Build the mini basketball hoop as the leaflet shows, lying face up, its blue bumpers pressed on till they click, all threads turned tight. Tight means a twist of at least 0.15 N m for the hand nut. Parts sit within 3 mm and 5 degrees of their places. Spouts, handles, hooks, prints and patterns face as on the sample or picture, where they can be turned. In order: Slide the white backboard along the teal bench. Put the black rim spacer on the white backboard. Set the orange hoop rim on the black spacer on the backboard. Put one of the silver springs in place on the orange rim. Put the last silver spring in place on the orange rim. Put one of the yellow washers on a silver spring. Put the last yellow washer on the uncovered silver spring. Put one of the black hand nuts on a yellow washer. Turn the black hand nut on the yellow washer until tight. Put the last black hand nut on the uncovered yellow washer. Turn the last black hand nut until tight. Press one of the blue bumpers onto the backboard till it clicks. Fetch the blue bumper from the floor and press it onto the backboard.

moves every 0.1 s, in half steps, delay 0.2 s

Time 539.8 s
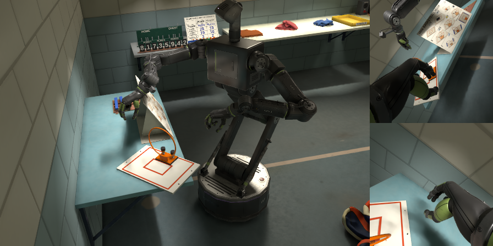C530 R416688604483597482408478467030t514524625i524569626m507569625r490540566l478539560e443652698 L523709596469595498588528462030t515476624i524431625m506430625r490460566l478461559e632683586

hold
B500499500
B499495499
B497489498
B495481497
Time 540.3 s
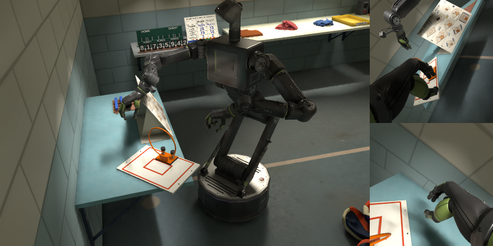C530 R416688604483597482408478467030t514524625i524569626m507569625r490540566l478539560e443652699 L523709596469595498588528462030t515476624i524431625m506430625r490460566l478461559e631683586

B493474496
B491468495
B489463493
B488457492
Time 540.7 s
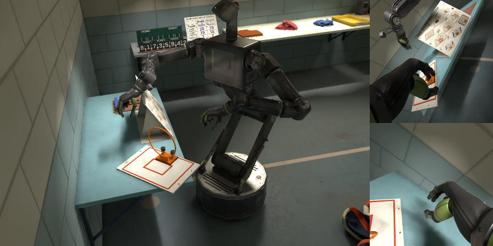C530 R410688616483597482408478469030t514524625i524569626m507569625r490540566l478539560e438652710 L516709606469595499587528461030t515476624i524431625m506430625r490460566l478461559e625683595

B486452492
B485447492
L499498504 B484442490
B483439489
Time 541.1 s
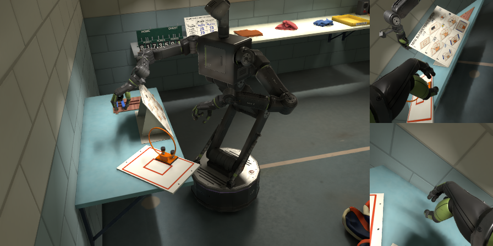C530 R400688634482597483407478470030t514524625i524569626m507569625r490540566l478539560e431652725 L506709623469595500587528459030t515476624i524431625m506430625r490460566l478461559e616683607

B482436489
B481433489
R502498502 B480431488
B480430488
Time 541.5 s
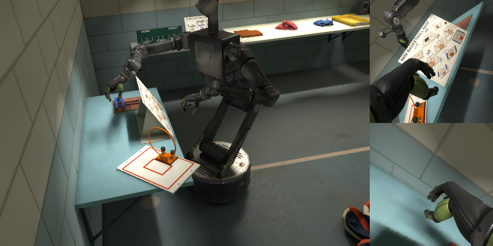C530 R382688668482597483406478474030t514524625i524569626m507569625r490540566l478539560e416652761 L488709653469595501585528456030t515476624i524431625m506430625r490460566l478461559e596683635

B480430488
B480430488
B480431488
B481433489
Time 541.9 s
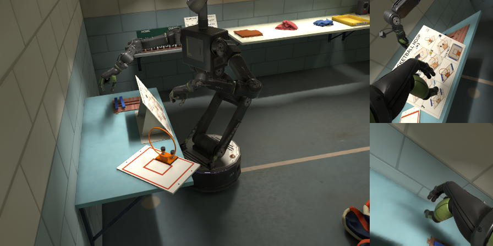C530 R368688699481597484405478477030t514524625i524569626m507569625r490540566l478539560e406652786 L473709680469595501584528453030t515476624i524431625m506430625r490460566l478461559e583683655

B482434489
B483438490
B483441490
B484445491
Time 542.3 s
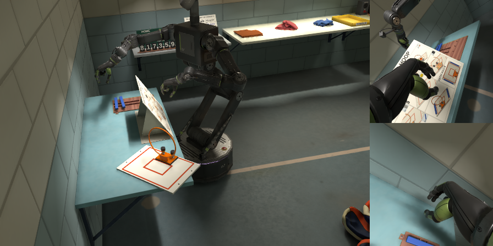C530 R352688736481597485404478481030t514524625i524569626m507569625r490540566l478539560e392652825 L457709713469595503582528450030t515476624i524431625m506430625r490460566l478461559e563683688

B486449491
B487454492
B489460493
B491466494
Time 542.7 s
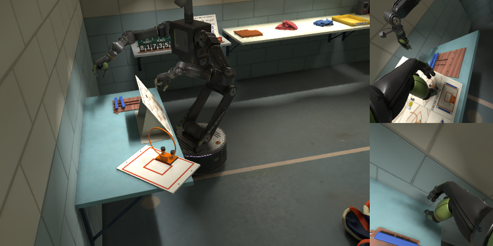C530 R342688762480597485404478483030t514524625i524569626m507569625r490540566l478539560e385652850 L446709737469595503580528448030t515476624i524431625m506430625r490460566l478461559e552683708

B492472495
B494478496
B496485498
B498492499
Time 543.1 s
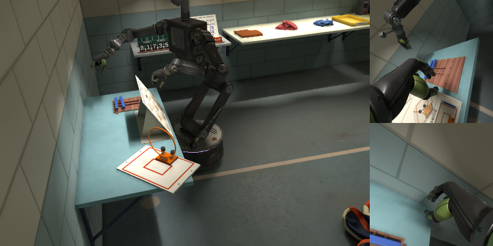C530 R337688777480597485404478485030t514524625i524569626m507569625r490540566l478539560e381652864 L440709750469595504580528446030t515476624i524431625m506430625r490460566l478461559e546683720

hold
hold
hold
hold
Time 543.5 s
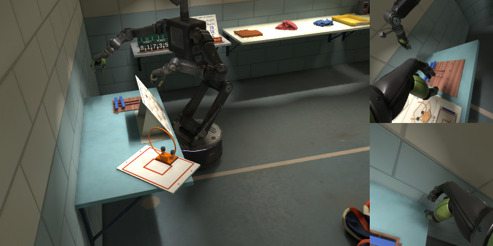C530 R336688779480597485404478485030t514524625i524569626m507569625r490540566l478539560e380652867 L439709752469595504580528446030t515476624i524431625m506430625r490460566l478461559e545683722

hold
R512512494502500498500
R526528480504498494500
R542548466506498490500
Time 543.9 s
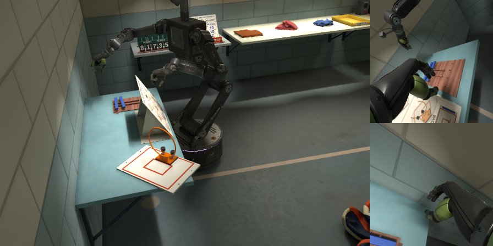C530 R337689778481597486404478485030t514524625i524569626m507569625r490540566l478539560e380653866 L440709752469595504579528446030t515476624i524431625m506430625r490460566l478461559e545683721

R550560460510498488500
R558566454510496488500
R560568452510496488500
R560570452510496488500e526524436
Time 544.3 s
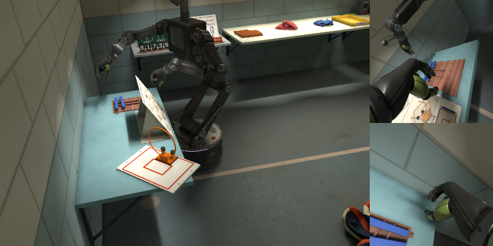C530 R347702769489599492402488481030t514524625i524569626m507569625r490540566l478539560e383658856 L440709752469595504580528446030t515476624i524431625m506430625r490460566l478461559e545683722

R556572454510498488500e530520438
R548576462508498488500
R536578474506498492500
R520570488
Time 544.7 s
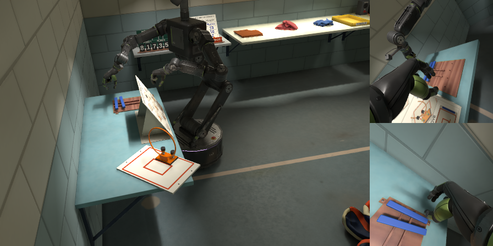C530 R359718759499600499402498479030t514524625i524569626m507569625r490540566l478539560e389664843 L440709752469595504579528446030t515476624i524431625m506430625r490460566l478461559e545683722

R506552498
R500528504
hold
hold
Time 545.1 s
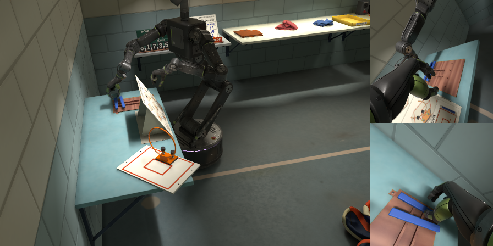C530 R362730758500600501402500479030t514524625i524569626m507569625r490540566l478539560e393670840 L440709752469595504580528446030t515476624i524431625m506430625r490460566l478461559e545683722

R500496502
hold
hold
R500496502
R498496502
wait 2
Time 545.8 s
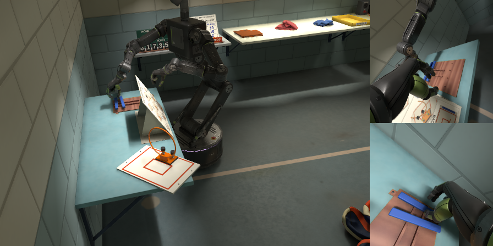C530 R362730758500600501402500478030t514524625i524569626m507569625r490540566l478539560e393669840 L440709752469595504579528446030t515476624i524431625m506430625r490460566l478461559e545683722

hold
R502516502
R502532500500498498500
R502536500
